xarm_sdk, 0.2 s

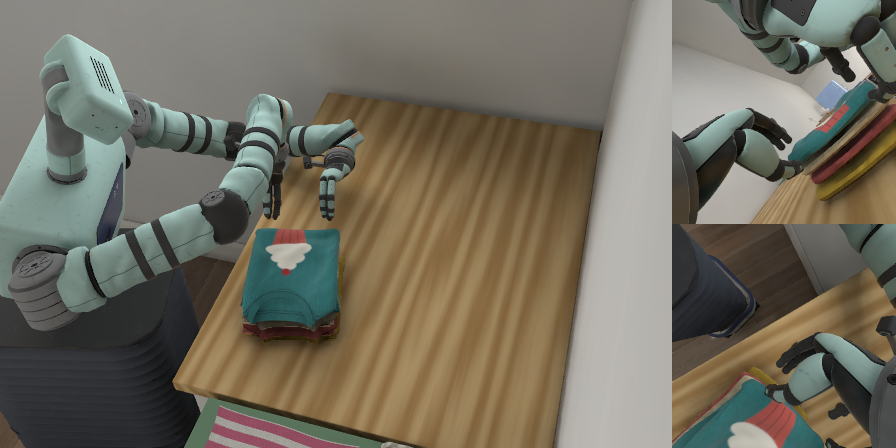R 421 105 93, -3 -79 -61, 3 61 -79, 26, tips 13 20 104, 18 59 105, 4 59 105. L 543 101 93, -4 -80 -59, 3 59 -81, 27, tips 13 -20 105, 18 -59 105, 3 -59 105. Base. Camera 701 -998 1211, -9 69 -72, 100 6 -7
right.set_servo_cartesian([421.4, 105.3, 93.4, -127.7, 0.1, 177.4])
right.set_gripper_position(277)
right.move_thumb(12.9, 20.0, 104.3)
right.move_index(17.7, 58.8, 105.0)
right.move_middle(3.8, 59.0, 105.4)
left.set_servo_cartesian([542.5, 100.9, 93.2, -126.4, 0.0, 177.4])
left.set_gripper_position(281)
left.move_thumb(12.9, -19.6, 104.5)
left.move_index(17.8, -58.8, 105.1)
left.move_middle(3.1, -59.0, 105.2)
base.move(0.0, 0.0, 0.0)

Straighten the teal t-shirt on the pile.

right.set_servo_cartesian([421.2, 111.5, 103.4, -129.8, 0.3, 177.4])
right.set_gripper_position(295)
right.move_thumb(12.9, 19.0, 104.3)
right.move_index(17.7, 59.8, 105.0)
right.move_middle(3.8, 60.0, 105.4)
left.set_servo_cartesian([542.9, 107.7, 103.2, -128.1, -0.1, 177.9])
left.set_gripper_position(296)
left.move_thumb(13.0, -19.3, 104.5)
left.move_index(17.9, -59.5, 105.1)
left.move_middle(3.1, -60.0, 105.1)
